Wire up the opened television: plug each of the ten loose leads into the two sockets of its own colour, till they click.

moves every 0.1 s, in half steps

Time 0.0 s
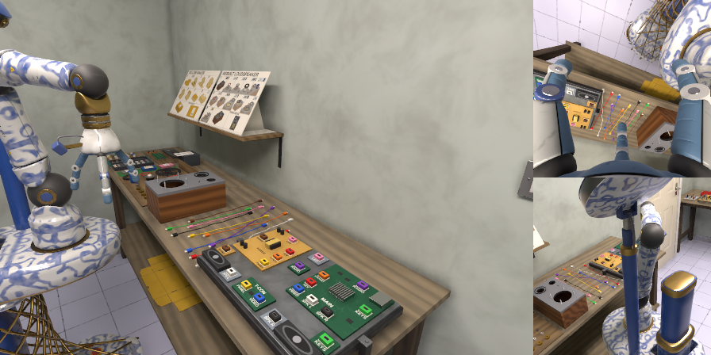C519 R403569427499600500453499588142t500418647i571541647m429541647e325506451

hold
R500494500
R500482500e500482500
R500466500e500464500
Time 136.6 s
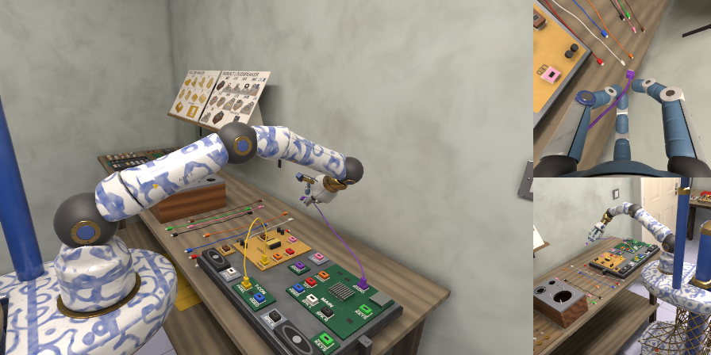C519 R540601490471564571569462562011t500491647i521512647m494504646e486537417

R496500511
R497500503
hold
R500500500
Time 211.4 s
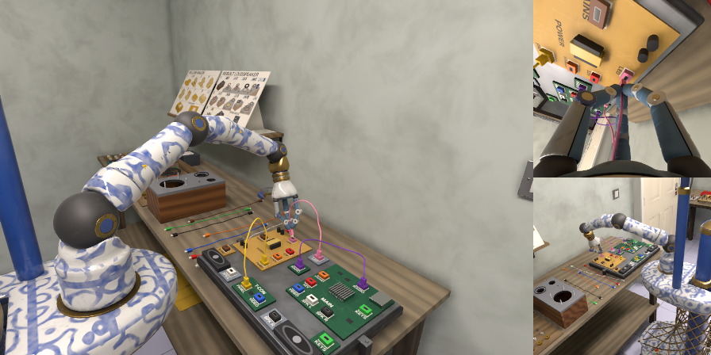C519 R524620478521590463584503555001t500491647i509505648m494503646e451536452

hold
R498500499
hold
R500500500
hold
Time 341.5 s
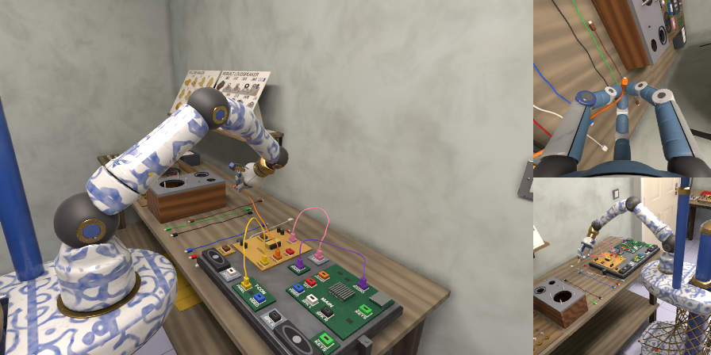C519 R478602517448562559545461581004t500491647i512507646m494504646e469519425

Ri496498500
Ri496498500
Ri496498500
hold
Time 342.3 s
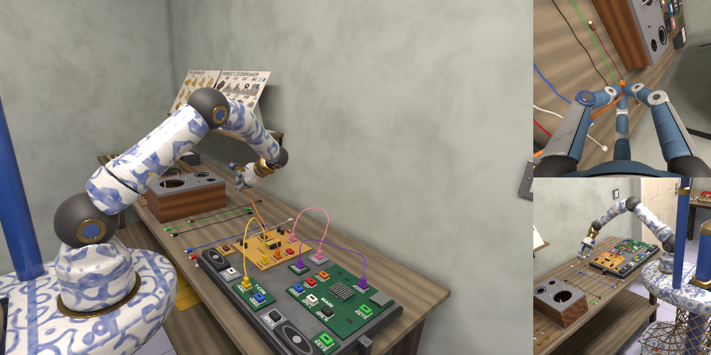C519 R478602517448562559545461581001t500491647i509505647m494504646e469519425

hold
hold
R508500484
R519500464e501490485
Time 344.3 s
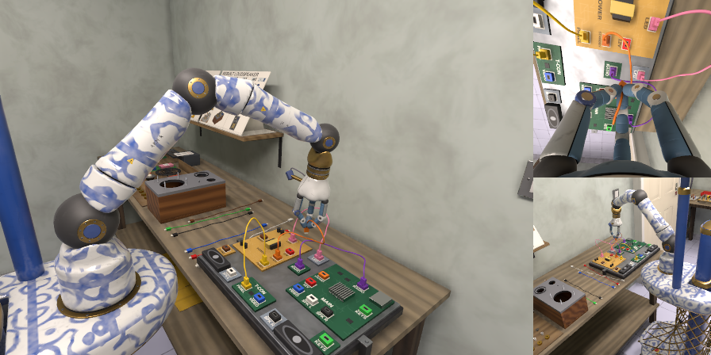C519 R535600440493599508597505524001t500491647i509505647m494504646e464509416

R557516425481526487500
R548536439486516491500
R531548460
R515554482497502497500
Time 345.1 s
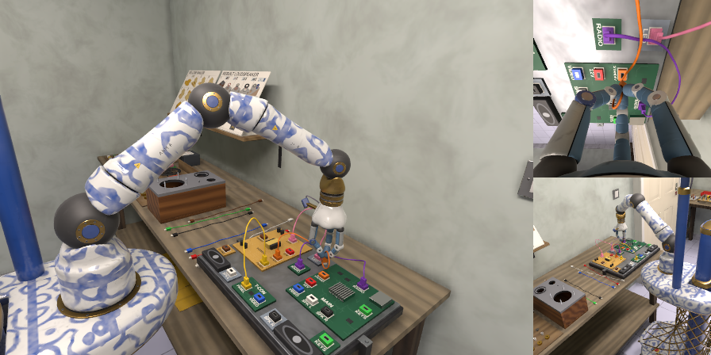C519 R544614428500600500599500513001t500491647i509505647m494504646e472517417

hold
hold
R503494497500512500500
R508486495500526500500
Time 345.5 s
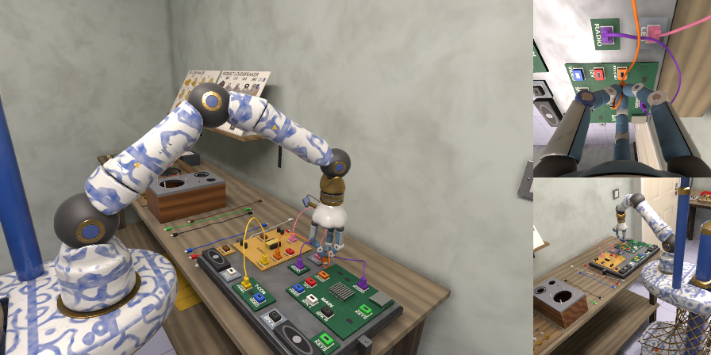C519 R544613428500600500600500507001t500491647i509505647m494504646e471517417

R512476490500544500500
R516466485500560500500
R519462483500572500500
R519462482500578500500
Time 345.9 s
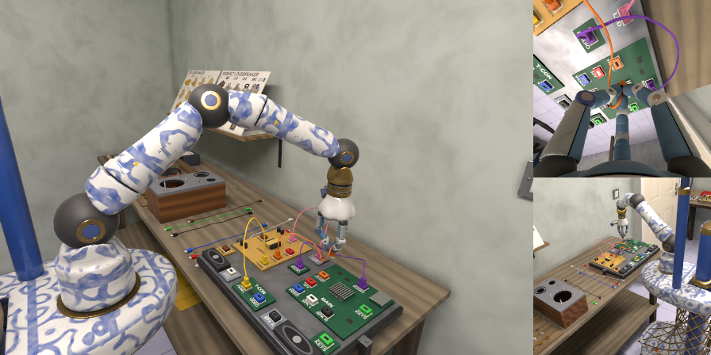C519 R548606425500600500592500460001t500491647i509505647m494504646e472517418

R516468485500582500500
R512476490500586500500
R506488496500588500500
R502498501500588500500
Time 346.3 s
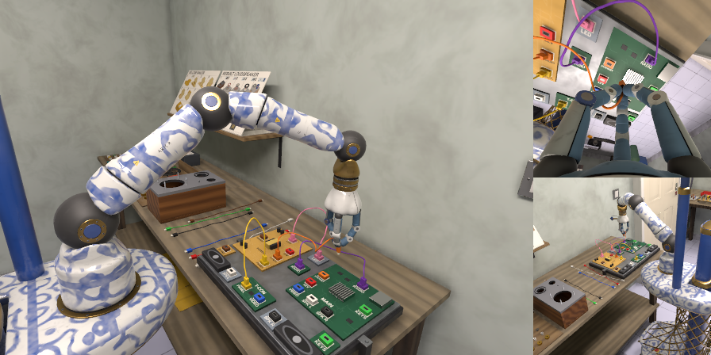C519 R551602423500600500548500412001t500491647i509505647m494504646e472519420

R495510507500586500500
R490520511500582500500e491514531
R484528515500574500500e488514534
R481536518500566500500e487512531
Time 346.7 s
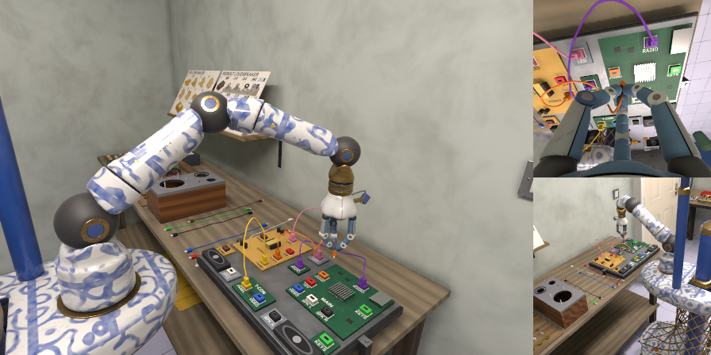C519 R548607425500600500490500400001t500491647i509505647m494504646e470521426

R479538518500554500500e488510528
R481536517500542500500e489510526
R484528514500528500500
R490518509500516500500
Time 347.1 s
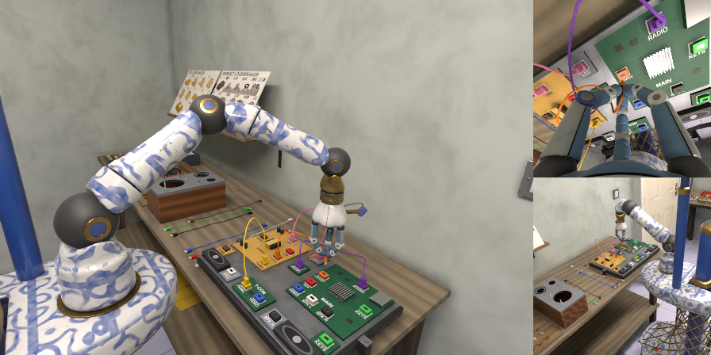C519 R545613428500600500464500407001t500491647i509505647m494504646e468524431

hold
hold
hold
R499502502500480500500
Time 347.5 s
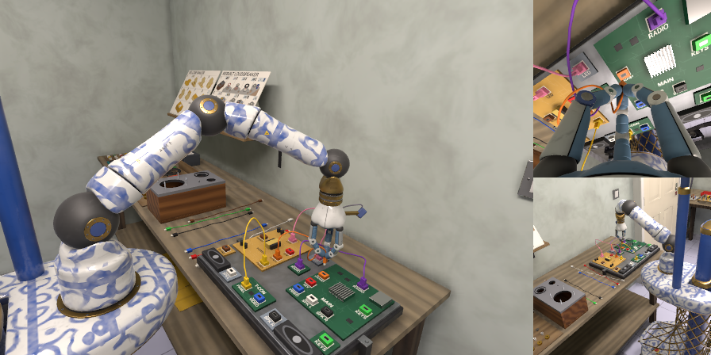C519 R544614429500600500463500407001t500491647i509505647m494504646e468524431

R499506502500460500500
R499506502500446500500
R499504502502438501500
R500504500502434501500
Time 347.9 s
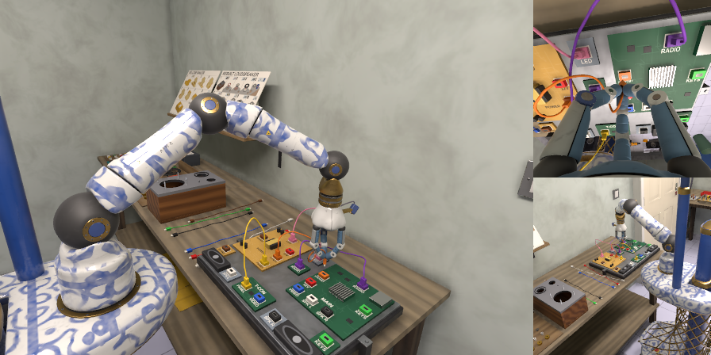C519 R544616429500600500505500400001t500491647i509505647m494504646e469523429

R500504500500434500500
R499504502500434500500
R499504502500434500500
R500504500500434500500
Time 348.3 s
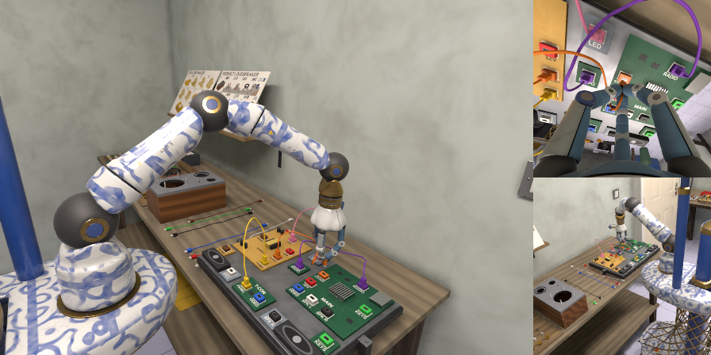C519 R544617430499600500553500415001t500491647i509505647m494504646e470521426

R499504502502438501500
R500506500502452501500
R499508497500466500500
R499510497500482500500
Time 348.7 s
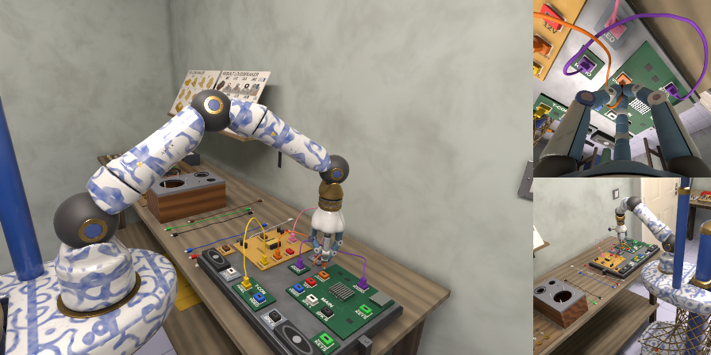C519 R544619429499600500578501438001t500491647i509505647m494504646e471520423

R499508497
R499506497
hold
hold
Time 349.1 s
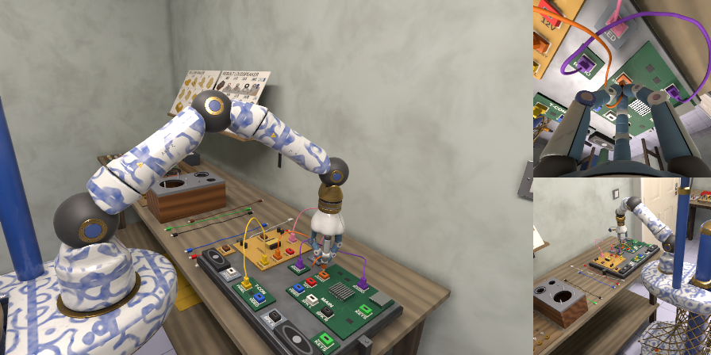C519 R543620429499600500579501438001t500491647i509505647m494504646e472520423

hold
hold
hold
R499502504487500495500
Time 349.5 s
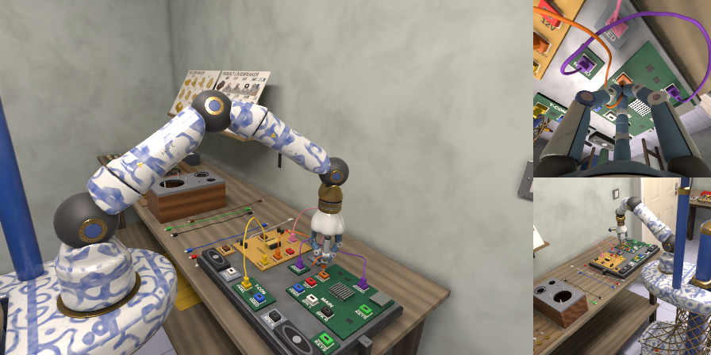C519 R544620429499600499578500438001t500491647i509505647m494504646e472520423

R497504508474500490500
R495506513470500489500
R497506509474498490500
R501502504485500495500
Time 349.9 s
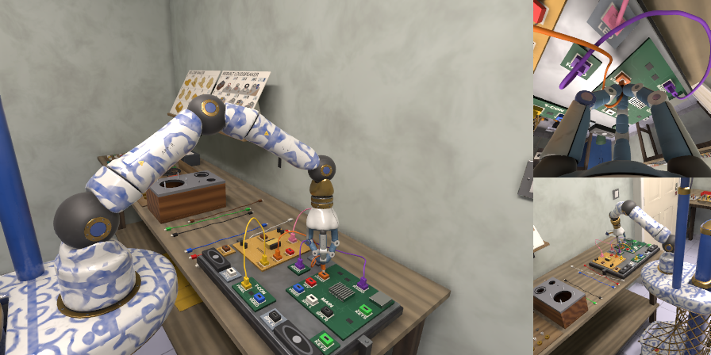C519 R543621430506598481578484440001t500491647i509505647m494504646e467524432

R499500502494500498500
hold
hold
hold
R501500498
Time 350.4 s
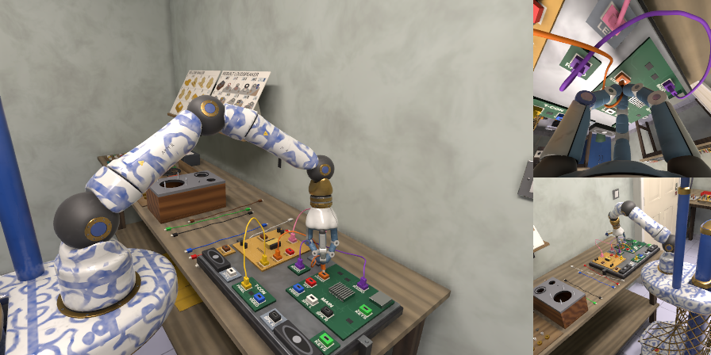C519 R543621430507597479578481441001t500491647i509505647m494504646e466524433

R501502496
R501502496
R501502496
R501502498
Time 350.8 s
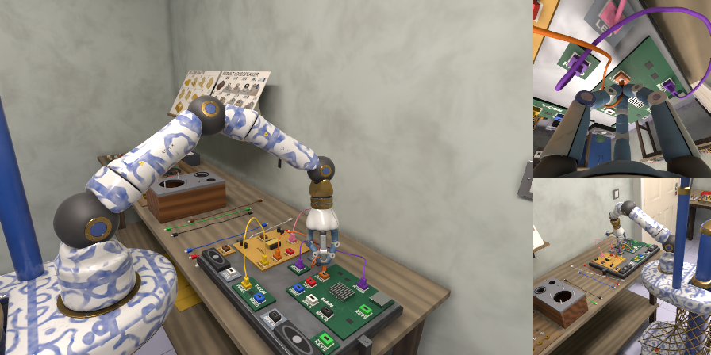C519 R543621430507597479578481441001t500491647i509505647m494504646e467524433

R501504498
hold
R498502499
R497502501
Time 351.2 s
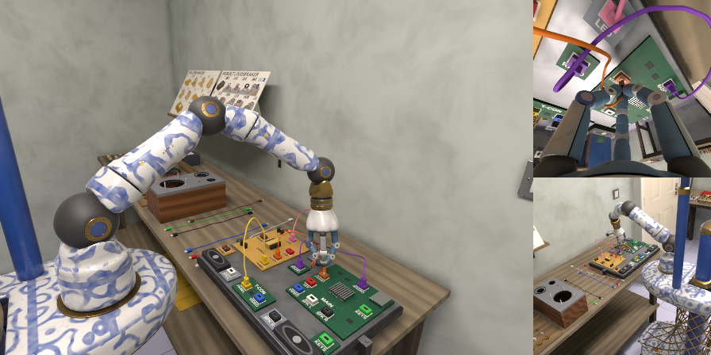C519 R543622430507597479578481441001t500491647i509505647m494504646e467525433

R499502502500498500500
R497500501500484500500
R497500501500470500500m501499499
R496502501500466500500m502499499e491486497
